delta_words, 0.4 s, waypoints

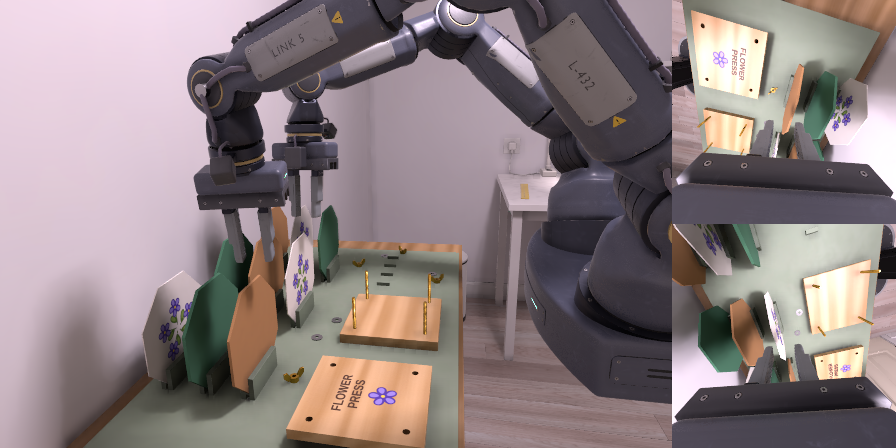R -64 213 829, -3 99 -13, 92 -2 -40, 30. L -122 212 612, 3 99 14, -100 2 9, 30. Base. Camera 1252, -1 28 96, 100 5 0

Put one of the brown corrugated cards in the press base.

R left 16 down 17 away 2 ccw 10 tipleft 2 L left 14 down 18 away 4 tipaway 1 cw 9 tipleft 1 B500500500
